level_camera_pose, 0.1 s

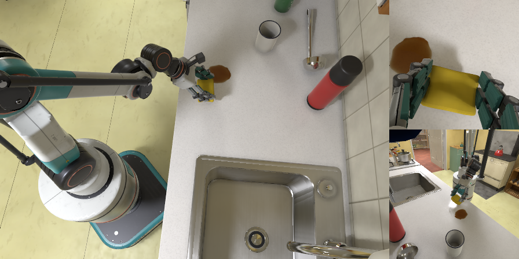R 41 945 477, 62 79 2, 4 0 -100, 71. Camera 1897, 0 95 32, 100 0 0
R510736369562579502504500400071

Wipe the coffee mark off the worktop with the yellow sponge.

R507736379561579511518500402071
